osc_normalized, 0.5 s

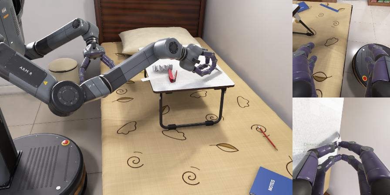R 939 -48 822, 83 30 -46, 44 16 89, 0, tips 22 -11 174, 22 5 171, -22 6 172, -22 -6 171. L 436 93 725, 14 -74 -66, -99 -14 -4, 151, tips 22 88 176, 22 -88 176, -22 -88 176, -22 88 176. Camera 490 -1050 1321, 13 83 -54, 99 -16 0

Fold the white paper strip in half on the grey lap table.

[-0.276, -0.100, -0.226, -0.137, 0.384, 0.006, 1.00, 0.000, 0.000, 0.000, 0.000, 0.000, 0.000, 0.000, 0.000, 0.000, 0.000, 0.000, 0.000, 0.000, 0.000, 0.000, 0.000, 0.000, 0.000, -1.00, 0.000, 0.000, 0.000, 0.000, 0.000, 0.000, 0.000, 0.000, 0.000, 0.000, 0.000, 0.000]
